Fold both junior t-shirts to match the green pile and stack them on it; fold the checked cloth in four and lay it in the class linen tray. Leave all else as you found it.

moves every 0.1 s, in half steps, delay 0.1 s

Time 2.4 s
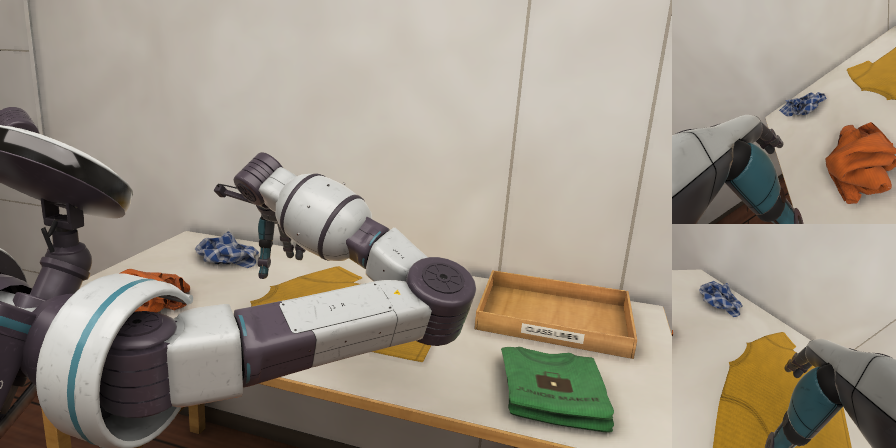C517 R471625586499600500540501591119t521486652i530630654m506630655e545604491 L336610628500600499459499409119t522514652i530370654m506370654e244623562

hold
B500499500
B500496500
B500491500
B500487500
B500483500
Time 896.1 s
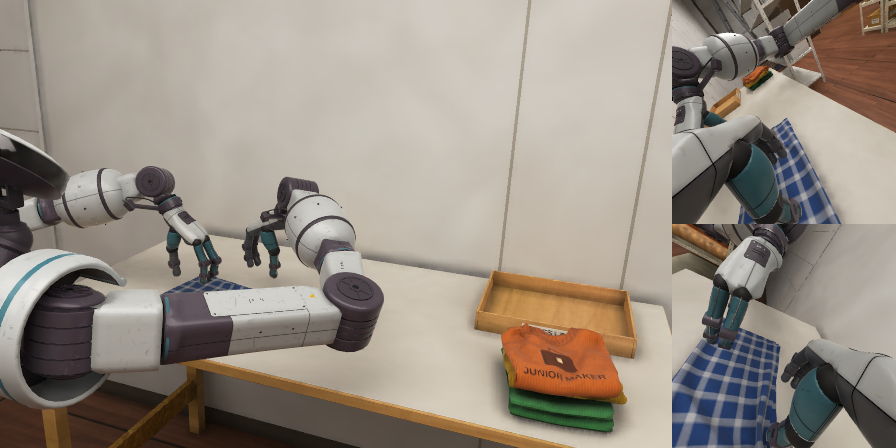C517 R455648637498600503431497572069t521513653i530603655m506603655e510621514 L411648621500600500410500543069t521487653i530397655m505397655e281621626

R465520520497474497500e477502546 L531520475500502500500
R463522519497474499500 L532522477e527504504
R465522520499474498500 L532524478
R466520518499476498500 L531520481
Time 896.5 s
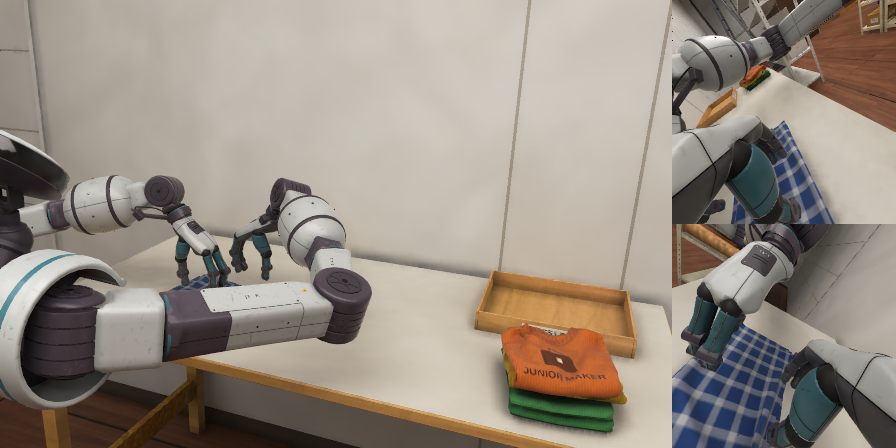C517 R447652642499600501418499557069t521513653i530603655m506603655e504622524 L418653615500600500410500544069t521487653i530397655m505397655e287623627

R472518516499480498500 L527520482
R478514511499486498500 L523514487
R484510509499490498500 L516510491
hold
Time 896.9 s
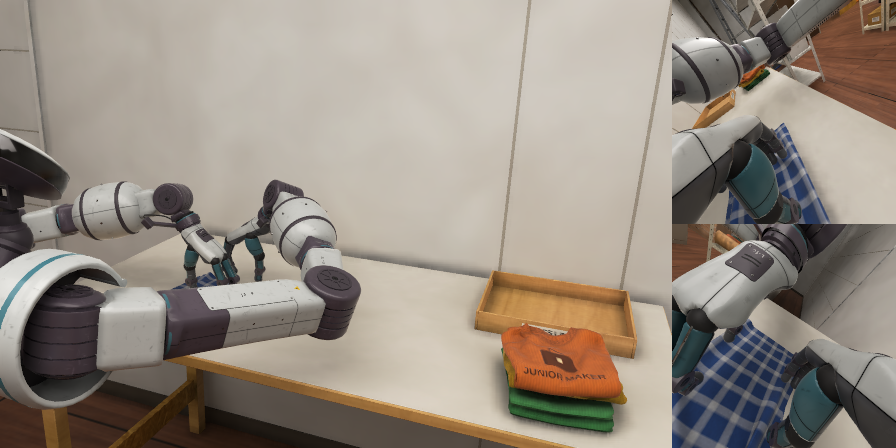C517 R441656645501600500411501545069t521513653i530603655m506603655e499624532 L424656612500600500410500544069t521487653i530397655m505397655e292625628

R496502501500498500500
L500500500
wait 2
R500506500 L500506500
R499512498 L500512500
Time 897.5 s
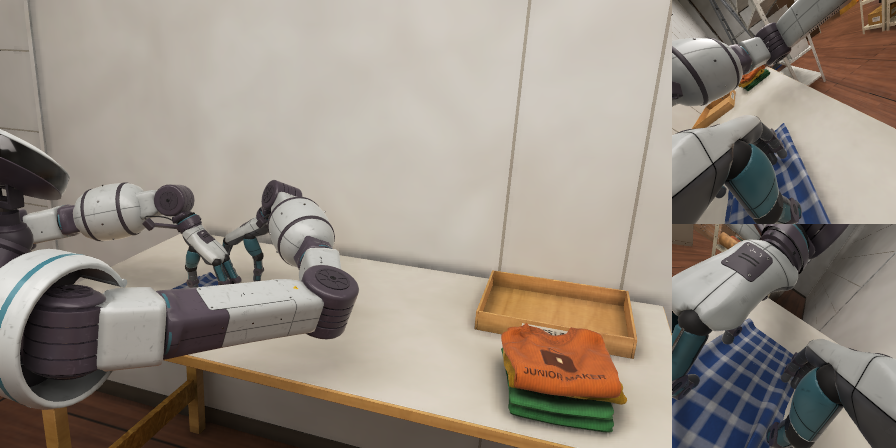C517 R441657645501600500410501544069t521513653i530603655m506603655e498625533 L425657612500600500410500544069t521487653i530397655m505397655e293625628

R498516501 L500516500
R498518501 L500518500
R498518501 L500518500
R498518501 L498518501501498502500
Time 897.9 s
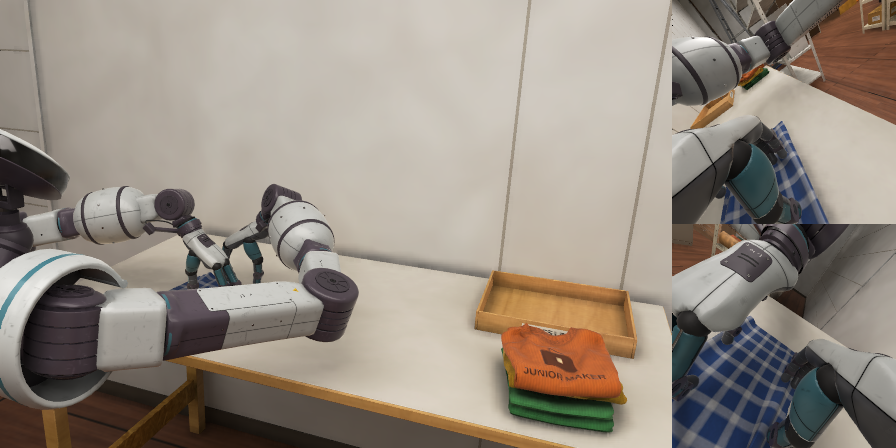C517 R440660645501600500410501544069t521513653i530603655m506603655e498626533 L424660612500600500410500544069t521487653i530397655m505397655e293627627

R498516501 L500516500
R497514499 L500514500e498498501
R500508500
R500504500498502501500
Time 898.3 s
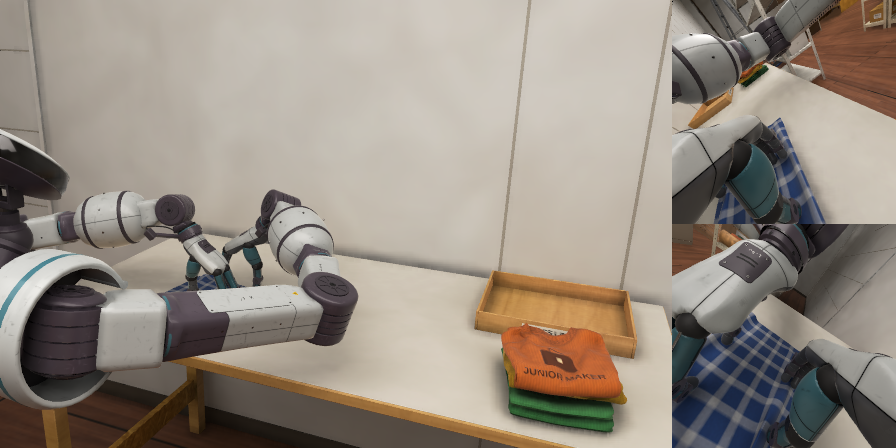C517 R440663645501600500410501544069t521513653i530603655m506603655e498628532 L424663612499600500410499543069t521487653i530397655m505397655e293628627

R500500500 L500500500
R500500500500500500500
hold
R500502500 L500502500
R500506500 L500506500
